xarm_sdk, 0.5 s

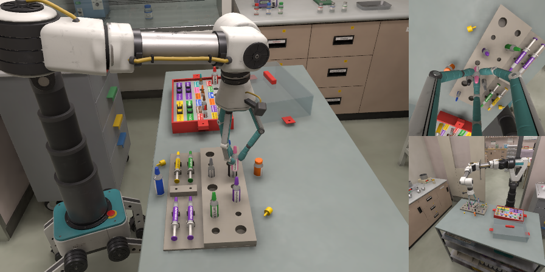R 423 -582 112, 0 0 -100, -96 30 0, 11, tips 0 -13 199, 10 6 199, -10 5 199. Base. Camera 151 -1183 629, 26 78 -57, 94 -34 -4
arm.set_servo_cartesian([422.5, -581.7, 112.3, -179.8, 0.3, -107.2])
arm.set_gripper_position(54)
arm.move_thumb(0.0, -12.6, 198.9)
arm.move_index(10.2, 6.3, 199.1)
arm.move_middle(-9.9, 5.5, 199.2)
base.move(0.0, 0.0, 0.0)

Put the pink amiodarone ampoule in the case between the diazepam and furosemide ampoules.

arm.set_servo_cartesian([440.5, -484.7, 161.7, -180.0, 0.3, -107.2])
arm.set_gripper_position(0)
arm.move_thumb(0.0, -3.5, 195.6)
arm.move_index(-2.8, -1.6, 194.1)
arm.move_middle(2.2, -1.5, 194.1)
